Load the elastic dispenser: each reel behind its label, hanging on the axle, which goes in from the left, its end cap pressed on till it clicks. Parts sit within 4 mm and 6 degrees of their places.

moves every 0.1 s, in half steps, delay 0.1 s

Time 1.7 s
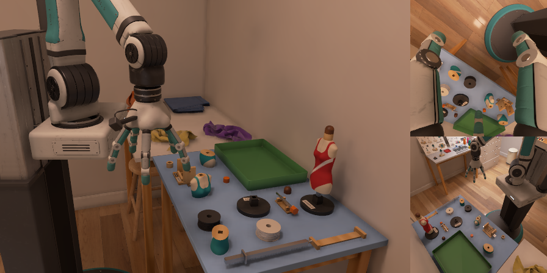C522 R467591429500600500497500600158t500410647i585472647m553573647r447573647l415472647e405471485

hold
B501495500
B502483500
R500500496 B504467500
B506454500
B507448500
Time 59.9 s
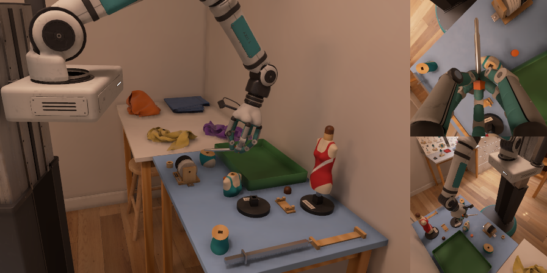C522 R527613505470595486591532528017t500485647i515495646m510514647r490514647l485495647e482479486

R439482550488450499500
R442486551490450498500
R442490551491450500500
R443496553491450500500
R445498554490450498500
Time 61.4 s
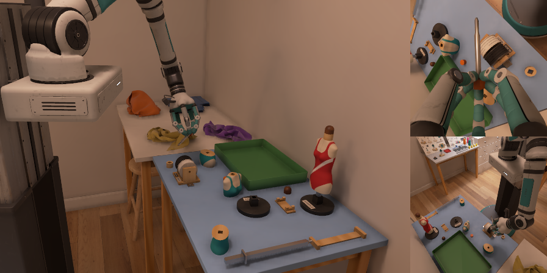C522 R484617552531584456491548587017t500485647i515495646m510515647r490514647l485495647e443479525

R451534566493450494500
R450538569493450494500
R449542572495450494500
R452544573495452494500
R457548564496458495500
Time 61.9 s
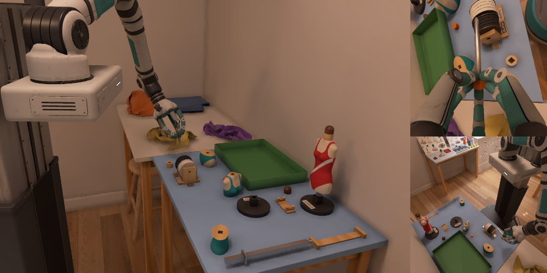C522 R472628571553580471456555571017t500485647i515495646m510515647r490514647l485495647e429490535

R467554548498466496500
R482560524501480497500
R496562500
R505546482
R510528474500500500500
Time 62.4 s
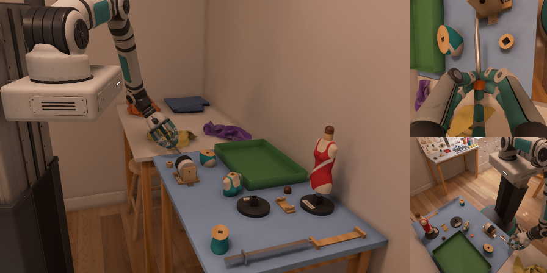C522 R467643580560578481444557560017t500485647i515495646m510515647r490514647l485495647e422505541

R508510479
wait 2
R499498498
hold
R502498495502500499500
R502496490
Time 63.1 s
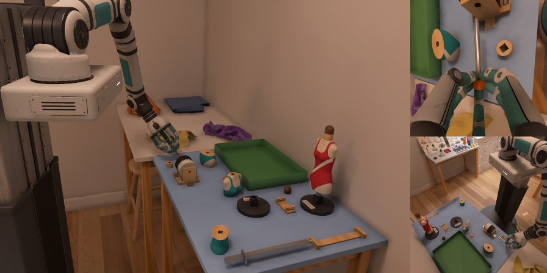C522 R468646577560578481444558560017t500485647i515495646m510515647r490514647l485495647e424507541

R503496488504502498500
R503498488
R504498489503502501500
R502496490503502501500
R502498490
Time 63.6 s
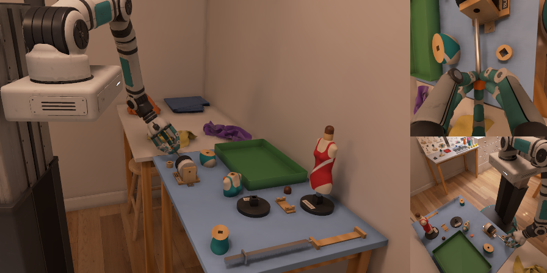C522 R469646574560578482445556562017t500485647i515495646m510515647r490514647l485495647e424505540

R501498488
R503498488t500508496i490504494m490488491r509488491l513507492
R504498489
R504498489
R502498490
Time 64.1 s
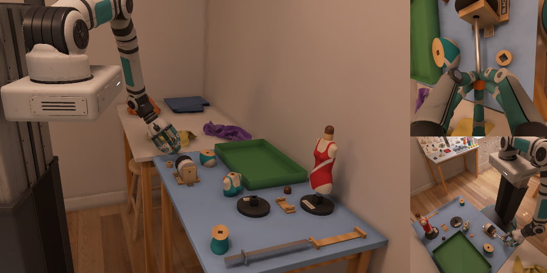C522 R470646572560578482446556563017t500485647i515495646m510514647r490514646l485495647e425504540

R501498493
hold
hold
R505498482
R510498465
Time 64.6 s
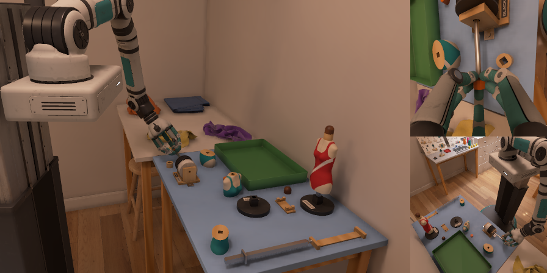C522 R470646571560578482446556563017t500485647i515495646m510514647r490514646l485495647e426504540

R515498451
R517498446
R517498446
R516498449
R512498459
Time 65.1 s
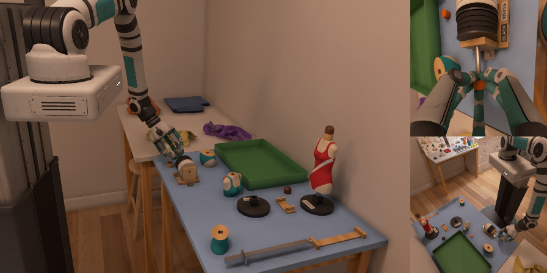C522 R474646559560578482446556563017t500485647i515495646m510514647r490514646l485495647e430500538

R508498470
R507498477
R506500480
hold
Ri491504495m490489492r509488492l513506492
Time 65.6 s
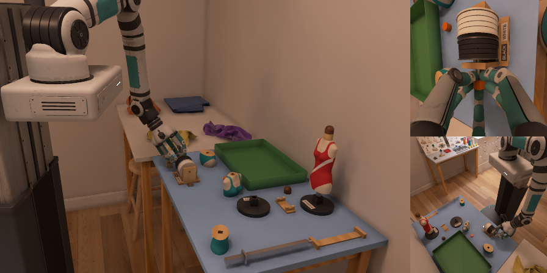C522 R477646552560578482446556563017t500485647i515496646m510514647r490514646l485495647e433498537

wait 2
Rt500504498i495502498m495494496r505494496l507503496
Rt500499500i499500500m500499500r500499500l501500500
Ri501500500m500501500r500501500l499500500
Rt500499500
Ri502499499m500501499r500501499l499500499
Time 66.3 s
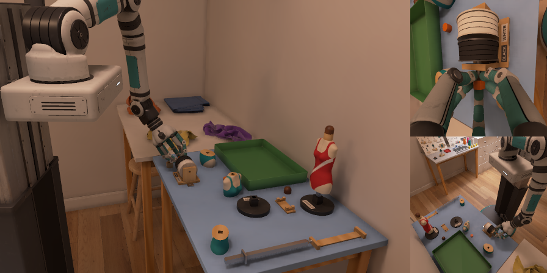C522 R477645551560578482446556563020t500484647i515496647m511516647r489515647l483495648e433498537

Rt500499500i502499500m501501500
Rt500494499i507498500m503504499r497504499l495499499
Rt500491500i510496501m504505500r496506500l494498500
Rt500491500i511495501m503503500r496505500l495498500
Ri510494502m501500500r498502501l498499500
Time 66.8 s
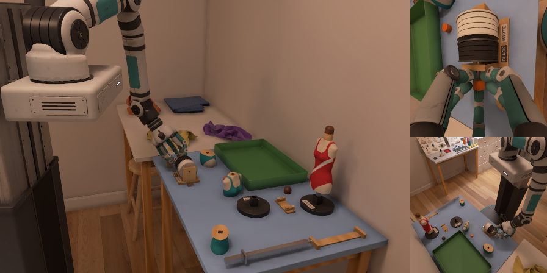C522 R477646551560578482446556563028t500481646i518496645m513519646r487519646l479494646e433498537

R500498496i509494503r500499500
R500496496t500496502i506495503r500499500
R500496496t500498501i502497501m499499499r501499499l502500499
R499498498t500502499i496499499m497495497r504495497l506502497
R496492500t500506497i491500496m494491495r506491495l511503495
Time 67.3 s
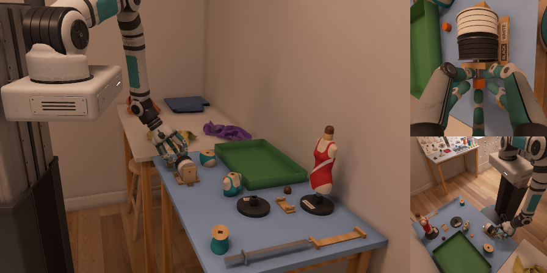C522 R476645552560578482446556563032t500477646i524495645m514519646r485520646l478493646e432498537

R487482501t500507497i490501496m494491495r507491495l511504495
R484482514t500505498r504494497
R485492531t500502500m497497499l504501499
R491500533t500501500i498501500m498498500r501498500l503501499
R494502516t500501500
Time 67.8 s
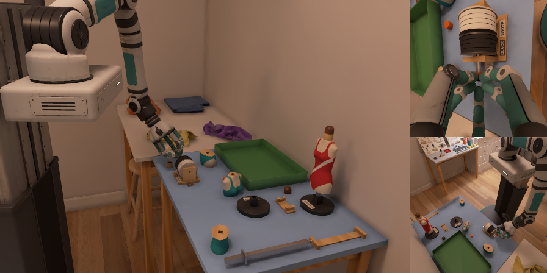C522 R474643555560578482446556563012t500484643i514495641m508510641r492511641l489496641e430496537

R498500501t500495504i508498505m504506505r495507505l493498505
Rt500498504i505499505m503504505r497504505l496499505
R499498498i503499504m501502504r498502504
Rt500504500i498500501m499499501r501499501l501501501
Rt500504500i496501500r503497500
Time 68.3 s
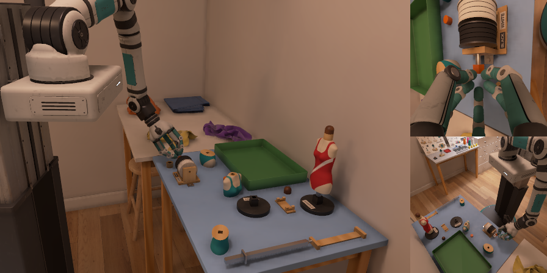C522 R473643557560578482446556563020t500482647i519494646m510514647r489515646l485495646e429497538

Rt500502499i498501499m499498499r501498499l502501499
R501500502t500500501i500500501m500499500r500500501l500500501
R503506512t500501500i498501500r501499500
R506512517t500502499i497501498m498497498r502497498l503501498
R511514504t500501500i498501500m500501500r501499500l500500499
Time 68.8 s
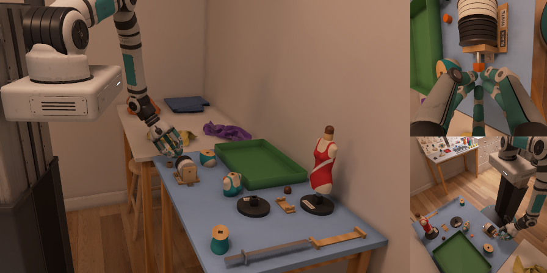C522 R473644559560578482446556563015t500485647i516495647m509512646r490513647l486496647e429498538

R512512488i499500500m500500501
R511506475l499499501
R510500474
R508498474t500499500
R505498482i500499501
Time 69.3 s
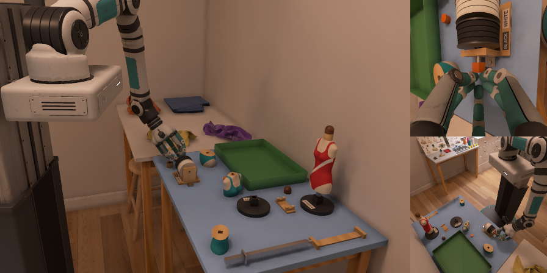C522 R476647556560578482446556563013t500486647i514496646m509512647r491512647l486495646e431500538

R501500488
hold
hold
R497490508t500497501i502498501m500501499l499500500
R493478519t500493501i506496501m502504499r498503500l496499500
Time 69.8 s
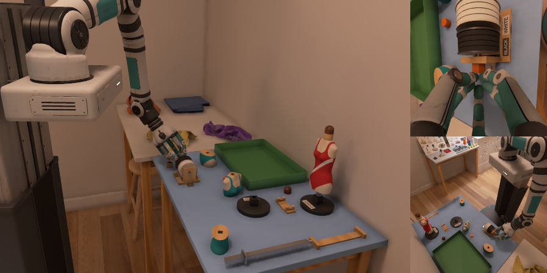C522 R477647554560578482446556563013t500487646i513497646m509512647r491512647l486495646e432500537

R494456520t500491501i509496501m504506500r496506500l492498500
R500438509501502502500i507498500m504506500r496506500
R518438492506512504500t500497500
R539450475512522508500m502502500
R561468461518530511500
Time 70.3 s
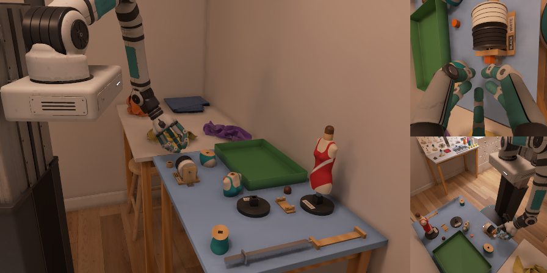C522 R477635557558579482447554566028t500477647i521493647m512517646r488518647l479494646e432490534

R575482453522536514500
R581494446524540513500
R580502444526542513500
R582512443525542511500
R580522444525540511500
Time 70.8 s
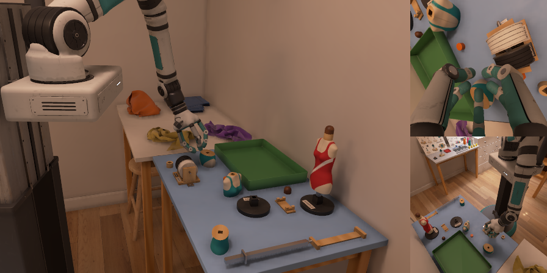C522 R494632546544588482465536587029t500478647i521493647m513518646r487518647l479493646e450481523

R574528446524538509500
R568528451522534505500
R551522463517526503500
R534516473512518503500
R516506486
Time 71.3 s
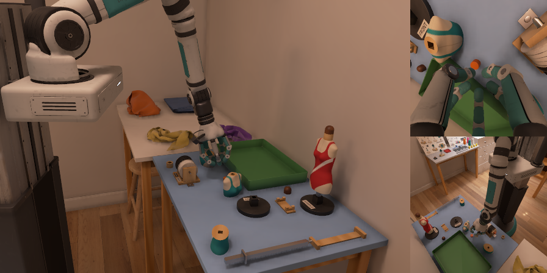C522 R515639532530595489498512599029t500478647i521493647m513518646r487518647l479493646e468485511

R504500494
hold
hold
R503516497
R507536497
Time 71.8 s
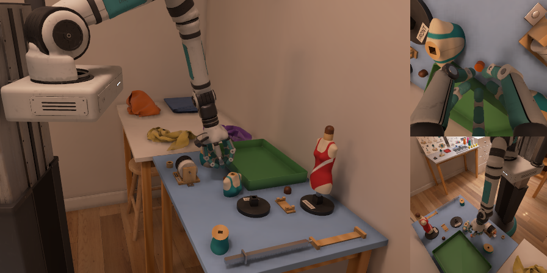C522 R517640531529595490501510600029t500478647i521493647m513518646r487518647l479493646e470486510

R511550495
R515552495502502499500
R513544494
R508530494t500502500i498501500m499499500r501498500l501500500
R503514497t500506500i495502500m497496500r503496500l505501500
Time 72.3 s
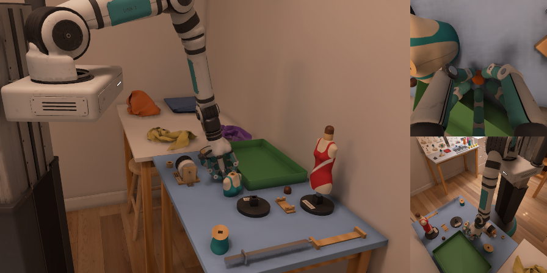C522 R521652530529595490502510600029t500478647i521493647m513518646r487518647l479493646e475497511

R499504498i495502500r503496500
R499502498t500506500i494502500m497496500r503495500l505501500
Rt500501500i494502500m497496500r500499500l505502500
Rt500504498i496501498m498497498r503496498l503501498
Rt500507495i492503494m495493495r506492494l508503495
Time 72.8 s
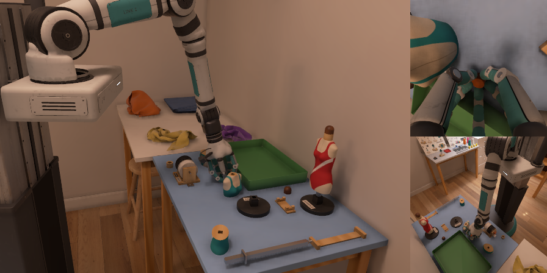C522 R521654530529595491502509600022t500482648i517495648m511515648r488516648l482494648e475500511

Rt500510494i488504492m493490493r509488492l512504492
Rt500510495m493490493l512504493
hold
hold
R497480499
R497458497
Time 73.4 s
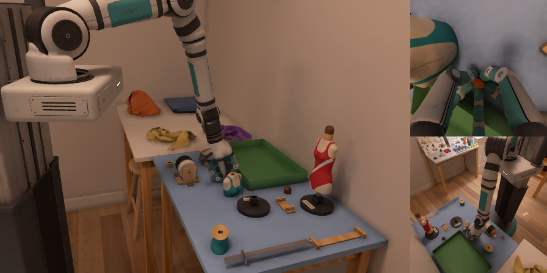C522 R521655530529595490502509600019t500483647i516495646m510514646r489515647l483495646e475500511

R494432496504500500500
R489416490511500504500
R478414481526502508500
R467422471540504515500
R459436464549506520500
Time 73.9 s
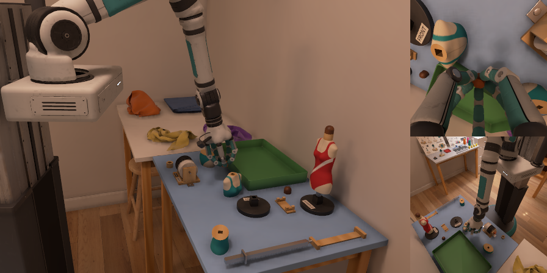C522 R518636528525597503503496600019t500483647i516495646m510514646r489515647l483495646e473483504

R457450464549508521500
R456466467547510525500
R457480469546512529500
R460494470545514532500
R463506471544514533500
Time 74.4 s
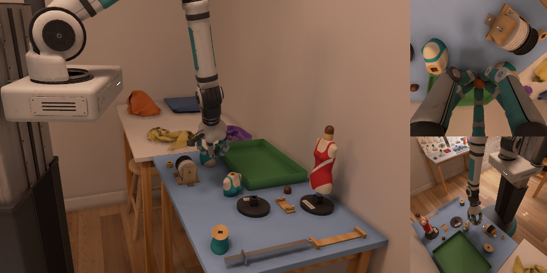C522 R507625521507590542517457589019t500483647i516495646m510514646r489515647l483495646e476470485

R465518472542514534500
R465528472542514534500
R468536473540514535500
R469544475540514535500
R470550477540512535500
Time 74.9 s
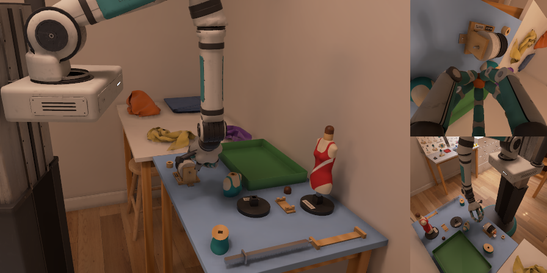C522 R498631515490568573544438564019t500483647i516495646m510514646r489515647l483495646e490485469

R470554478539512533500
R472548482534510526500
R475542489529506520500
R480534505517504512500
R485526520507502506500
